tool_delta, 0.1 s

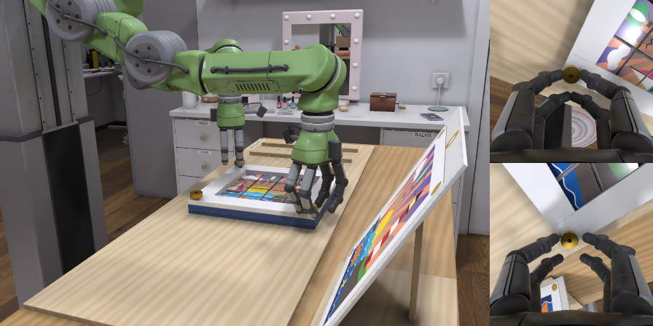R 125 343 845, 0 100 0, 80 0 60, 33, tips 18 -24 146, 18 24 146, -18 21 146, -18 -21 146. L -42 344 1168, 0 100 0, 6 0 -100, 20, tips 20 18 146, 18 -18 147, -18 -7 143, -18 4 143. Base. Camera 400, -1 29 96, 100 3 0

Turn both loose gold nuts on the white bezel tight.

R500505500500500473482t500510501i500490501m500497501r500503501 L500500501500500501485t498484494i503523491m500511495r500491495 B500500500
